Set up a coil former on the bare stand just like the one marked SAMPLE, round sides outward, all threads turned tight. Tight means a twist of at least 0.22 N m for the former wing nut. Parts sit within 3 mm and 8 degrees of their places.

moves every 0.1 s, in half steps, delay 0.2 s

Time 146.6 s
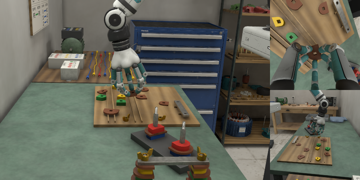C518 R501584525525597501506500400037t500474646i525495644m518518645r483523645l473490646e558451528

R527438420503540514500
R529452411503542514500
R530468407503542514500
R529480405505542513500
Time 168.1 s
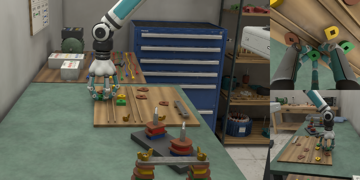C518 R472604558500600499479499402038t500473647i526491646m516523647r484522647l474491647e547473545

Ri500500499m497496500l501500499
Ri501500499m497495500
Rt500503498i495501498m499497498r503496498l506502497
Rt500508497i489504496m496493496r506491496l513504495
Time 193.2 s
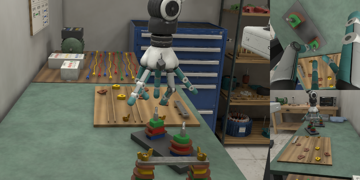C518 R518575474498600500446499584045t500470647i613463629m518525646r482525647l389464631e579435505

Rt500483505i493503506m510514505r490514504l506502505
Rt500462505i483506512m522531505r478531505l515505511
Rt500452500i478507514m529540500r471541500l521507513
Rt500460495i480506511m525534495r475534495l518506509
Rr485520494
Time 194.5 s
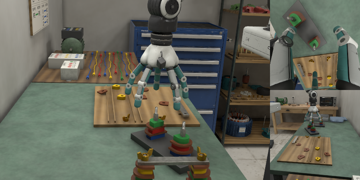C518 R518572475498600500445499583157t500414647i583473647m551570647r449570647l417473647e580435506

R497468612500480500500t500507500i490503500m494492500r506492500l510503500
R497478622500476500500t500505500i490504500m494492500r506492500l510503500
R498486624500474500500t500505500i489504500m494491500r506491500l510503500
R498492624502472500500t500505500i489504500m493491500r507491500l510503500
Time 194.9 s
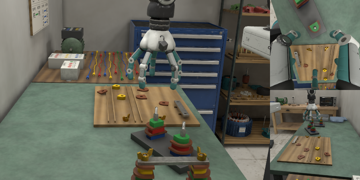C518 R518566495498600500434499575132t500426647i571477647m544560647r456560647l430477647e585429515

R498496626501468498500t500506500i489503500m493491500r507491500l511504500
R496498626501466498500t500507500i489503500m493491500r507491500l511504500
R496500626502468500500t500508500i489503500m493491500r507491500l511504500
R498500626502468500500t500509500i489504500m493491500r507491500l511503500
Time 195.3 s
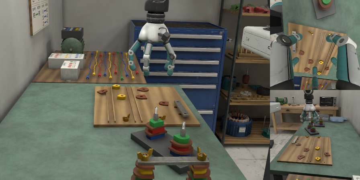C518 R517564522499600499419500558110t500433647i558481647m535549647r464549647l442481647e586426527

R498500626502466500500t500509500i489504500m493490500r507491500l511503500
R496502626502466500500t500508500i489504500m493490500r507490500l511503500
R496510624502466500500t500509500i489504500m493490500r507490500l511504500
R495520622502468500500t500510500i489503500m494491500r506491500l511504500
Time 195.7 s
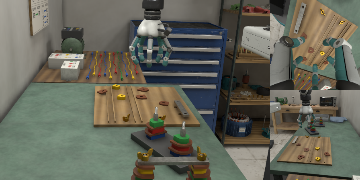C518 R516564550500600499407500536084t500444647i545485647m527538647r473538647l455485647e585427537

R496534618502470500500t500511500i495502500m497495500r503495500l505502500
R498550613502472500500t500511500i496501500m498497500r502496500l504501500
R497566601502474501500
R497578585502476501500t500506500
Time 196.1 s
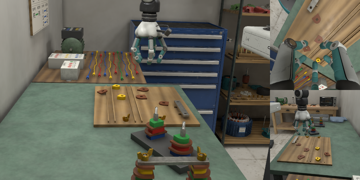C518 R515570576501600499401501513061t500456647i534489647m521529647r479529647l465489647e580432549

R499582560502482500500t500503499i497501499m498497499r502498499l504501499
R502576534502488500500t500506498i492503497m495493497r505493497l508503497
R501552514502492501500t500503500i500501500m500500499r500501500l500501500
R500528502502496501500i502499501m501502501r499502501l497499501
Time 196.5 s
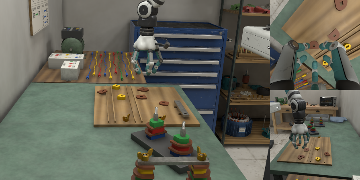C518 R514587593501600499400501497052t500464647i532490646m520527646r480527647l469489647e572444562

R502510500
Rm501502501l498499500
hold
hold
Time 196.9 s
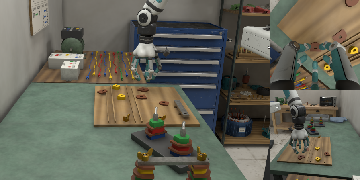C518 R514593594501600500400501494051t500466647i532490647m520527647r480527647l468489647e568449564

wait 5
R501500496
hold
hold
hold
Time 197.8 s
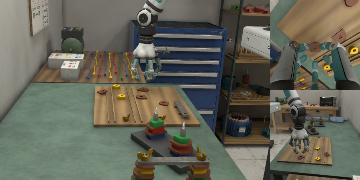C518 R514593593501600500400501494052t500466647i532489647m520528647r480527647l467489646e568449564

R502514500
R502532500
R502538500
R502534500499500502500
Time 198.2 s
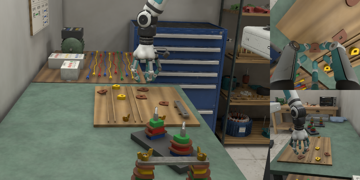C518 R514596593501600500400501494052t500466647i532489647m520528647r480527647l467489646e567450564

R502528500
R502522501
R502514500
R502508500
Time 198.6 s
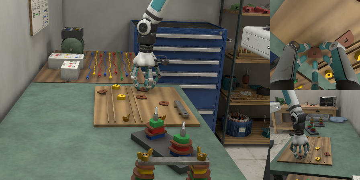C518 R514603593500600499400500494052t500466647i532489647m520528647r480527647l467489646e564455566

R502504500
hold
Rt500504500i497501500m498497500r502497500l503501500
Rt500506500i495502500m497495500r503496500l504501500
hold
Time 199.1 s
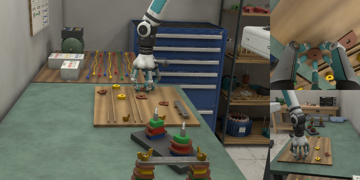C518 R514605593500600499400500494051t500466647i532489647m520528647r481527647l467489646e563457567

Rt500506500i495502500m497495500r503496500l504502500
Rt500506500i495502500m497495500r503496500l504502500
Rt500506500i495502500m499500500r503496500l499500500
Rt500500499i495502500m500500499r503495500l499500500
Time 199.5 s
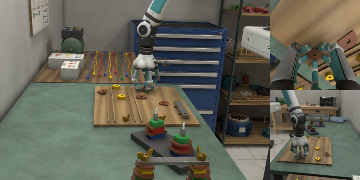C518 R514605593500600499400500494041t500472647i527491647m517524647r483523647l471490647e563457567

Rt500504498i496501498m496495497r502496498l505501498
Rt500508497i492502496m493490496r505492496l510503497
Rt500508497r505493496
Rm495494497
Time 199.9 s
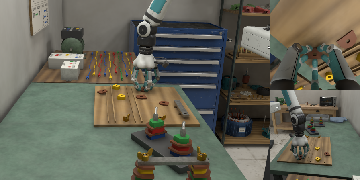C518 R514605593500600499400500494036t500474647i524492647m516522646r485521647l472491646e563457567

Ri494502497m494493496r504495497l508503497
R504504499t500504498i493503496m493492495r505494496l509504496
R504502499t500505498i491503496m492491495r505493496l510504496
R504500499t500506497i490503495m492490494r506492495l512505495
R504498499t500507497i489504495m491489494r507491495
R504494499t500508496i488504494m490488493r508490494l514505493
R502492500
R502488500
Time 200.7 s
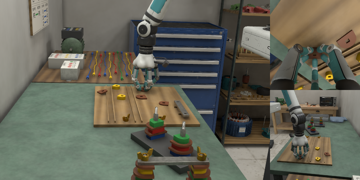C518 R514604593500600499400500494030t500479645i521493646m516521646r486518646l474491646e564456567

R502484500
R502476500
R502470500
R502466500
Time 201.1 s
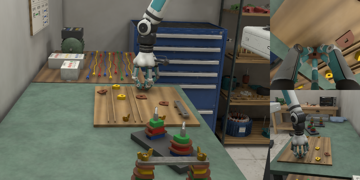C518 R514602593500600499400500494030t500479645i521493646m516520646r486518646l474490646e564455566

R500464500
R502474500
R502486500
R502496500
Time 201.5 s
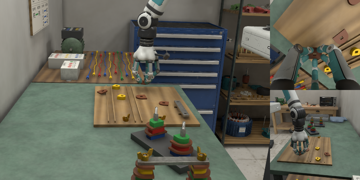C518 R514595593500600499400500494030t500479645i521493646m516520646r486518646l474490646e567450565

hold
hold
R501482498500502500500
R503460493
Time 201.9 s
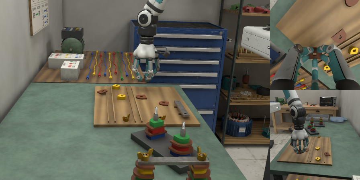C518 R514594593500600499400500494030t500479645i521493646m516520646r486518646l474490646e568449564

R505434478500502500500
R509418457500504500500
R511414434500508500500
R513420415500508498500
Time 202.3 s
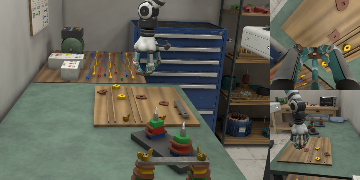C518 R515583590500600499400500496030t500479645i521493646m516520646r486518646l474490646e572444561

R513436398500508498500
R516452390500510498500
R518468385500510498500
R520480382498510500500
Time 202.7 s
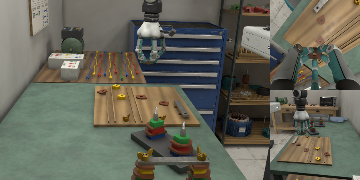C518 R517568570500600500400500502030t500479645i521493646m516520646r486518646l474490646e581431549

R520490381498512500500
R517496379498512499500
R517498379498512499500
R518500381498512500500
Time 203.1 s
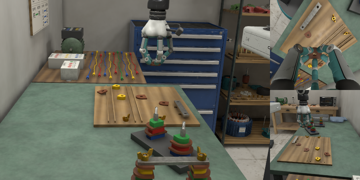C518 R521564544500600500401500511030t500479645i521493646m516520646r486518646l474490646e588426537

R518500381498512500500
R520498381498512499500
R518498381498512499500
R517500379498510500500
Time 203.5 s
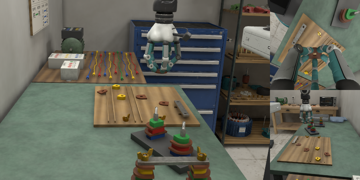C518 R525564518501600500402501520030t500479645i521493646m516520646r486518646l474490646e590424527

R517500379498510500500
R518498381498510499500
R518498381498510499500
R518500381498510500500
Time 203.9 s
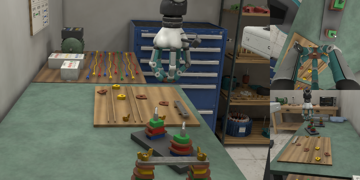C518 R529564491501600501404501528030t500479645i521493646m516520646r486518646l474490646e591425517

R518500381498510500500
R517500385496508499500
R514498400496506499500
R513498421498504500500
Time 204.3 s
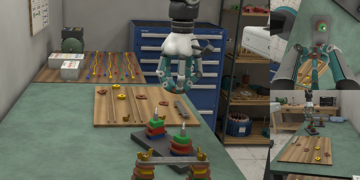C518 R532564465501600500406501535030t500479645i521493646m516520646r486518646l474490646e591428506

R509500449
R506500472
R502498489
hold
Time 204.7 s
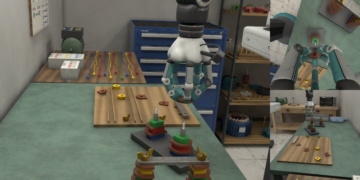C518 R535564449501600500407501537030t500479645i521493646m516520646r486518646l474490646e590431498

hold
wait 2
R503498503
R503498505
hold
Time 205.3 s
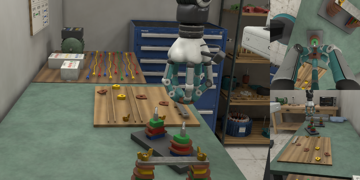C518 R534564448501600499407501537030t500479645i521493646m516520646r486518646l474490646e590432498

hold
hold
R502516500
R503534497500502500500
R503542497
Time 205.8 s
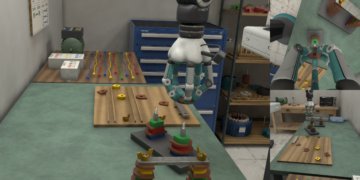C518 R535564449501600499407501537030t500479645i521493646m516520646r486518646l474490646e590431498

R504542499
R503536503
R503528503
R502524501
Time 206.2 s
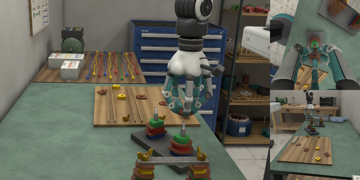C518 R535573448501600500407501538030t500479645i521493646m516520646r486518646l474490646e586435494

R502522501
R500520502
R500520502
R502522501
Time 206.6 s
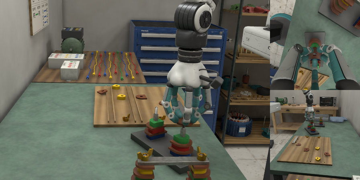C518 R535579448501600500407502538030t500479645i521493646m516520646r486518646l474490646e584438492

R502522501
R500520502
R502518501
R502512501
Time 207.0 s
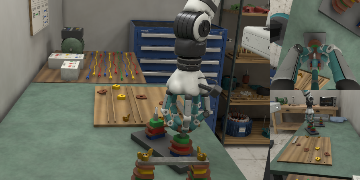C518 R535584448501600500407501538030t500479645i521493646m516520646r486518646l474490646e582441490

R502508501l514506493
Rt500502498i494502496m493492495r504494496l509504496
R502500501t500492500i504499499m500502498r498503499l499501499
Rt500486501i512496501m505508500r493510500l492499500
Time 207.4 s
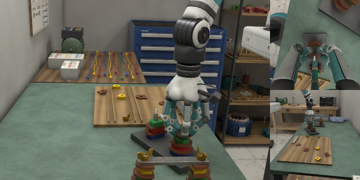C518 R535588448501600499407501538030t500479645i521493646m516520646r486518646l474490646e580443488

Rt500486502i514495502m506509501r492511501l491499500
R501498504i510497501m505508501
Ri504499501m502503501r498504501l497499501
Ri501500500
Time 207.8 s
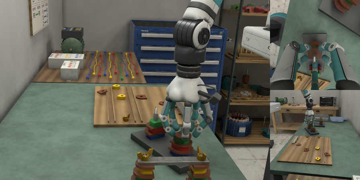C518 R535588448501600499407501538049t500467646i530490646m519526646r481526646l469490646e580443488

hold
R502498501
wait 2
R502472501
R500446502
R500434502
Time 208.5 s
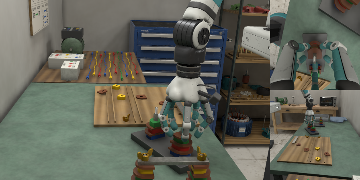C518 R535588448501600499407501538056t500464647i534489646m521529647r479530647l465489647e580443488

R502440501
R502464501
hold
R500498502
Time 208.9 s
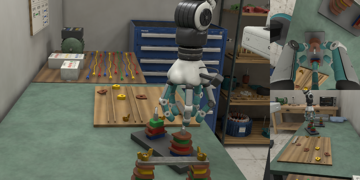C518 R535576448501600499407501538056t500464647i534489646m521529647r479530647l466489647e585437493

hold
Rt500499500i501500500
Rt500492502i511496503m505506502r495506502l489496503
Rt500475505i537488504m515520504r485520505l469490505
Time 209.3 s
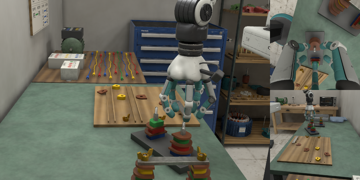C518 R535575448501600499407501538056t500464647i534489646m521529647r479530647l466489647e586436493

Rt500459503i559481494m525534502r478530503l444482496
Rt500457498i563480481m526536498r474536498l443481486
Rt500472495i544486479m518525495r481526495l460487484
Rt500486496
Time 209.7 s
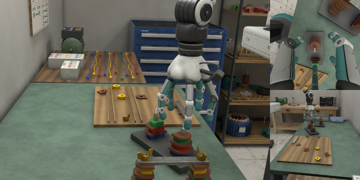C518 R535575448501600499407501538118t500431652i579474648m540554651r462553652l424475650e586436493

Rl488496491
Ri504498497l489497491
Ri502499498
R501496504t500505500m499499500r501499500
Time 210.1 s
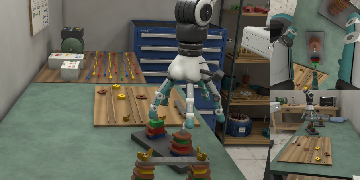C518 R535575448501600499407501538158t500410647i611464630m553572647r447573647l394465634e586436493

R500484510500496500500t500509500m497496500r503496500
R497470523500490500500t500511500m495493500r505493500
R494464553500482500500t500510500m494492500r506492500
R488462583500472500500t500508500m494492500r506492500
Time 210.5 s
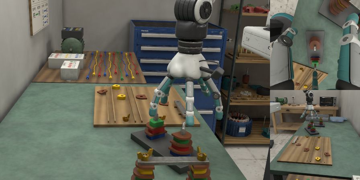C518 R535573449501600499407501536154t500417647i610464632m551569647r449570647l387464629e586435494

R483468603500464500500t500506500m494492500r506492500
R481476611500458500500t500504500m493491500r506491500
R481486613500452500500t500504500m493491500r506491500
R481492613502448500500t500506500m493491500r506491500
